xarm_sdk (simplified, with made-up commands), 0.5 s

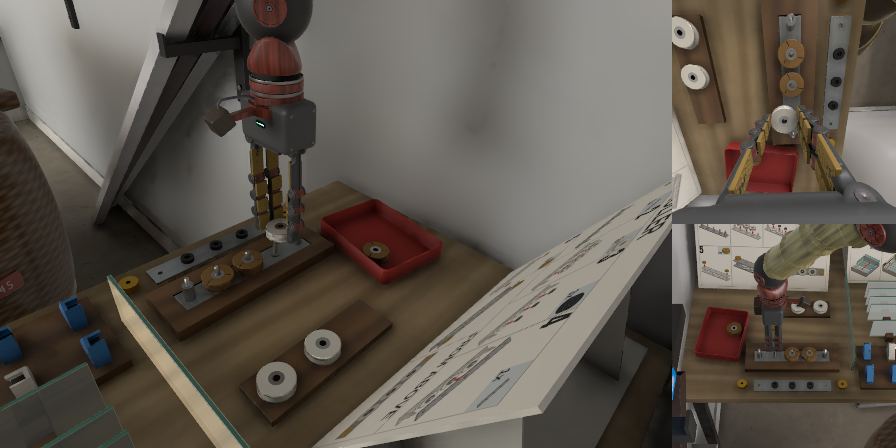R 526 225 85, 0 -1 -100, -94 34 0, 41. Camera 790 -201 418, -32 76 -56, 91 42 5
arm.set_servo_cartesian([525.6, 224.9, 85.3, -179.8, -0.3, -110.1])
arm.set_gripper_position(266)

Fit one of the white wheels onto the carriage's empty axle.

arm.set_servo_cartesian([511.7, 230.1, 74.5, -180.3, -0.3, -110.1])
arm.set_gripper_position(203)
